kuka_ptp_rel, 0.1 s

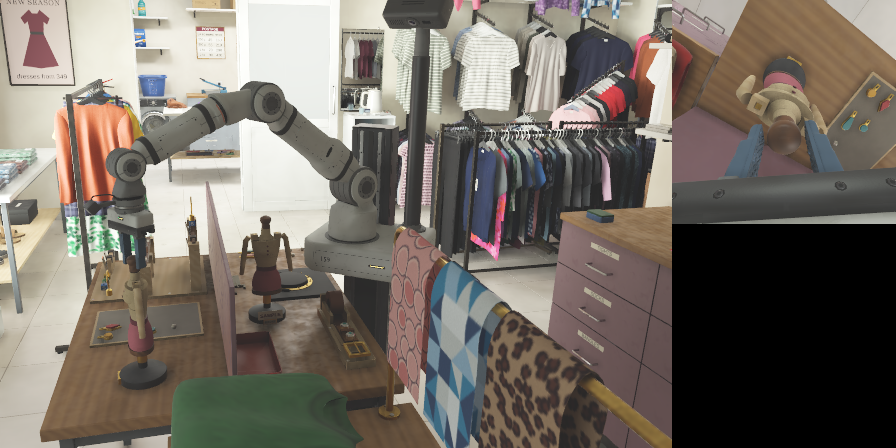R joints 30 46 69 0 65 166, 638 -331 304, 0 0 -100, -28 -96 0, 40. Torso joints 607. Base. Camera 1669 549 786, -90 -34 -29, -36 93 2

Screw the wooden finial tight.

PTP_REL {A1 -0.01, A2 0.02, A3 -0.07, A4 -0.01, A5 0.07, A6 -0.96}
GRIP(43.4)
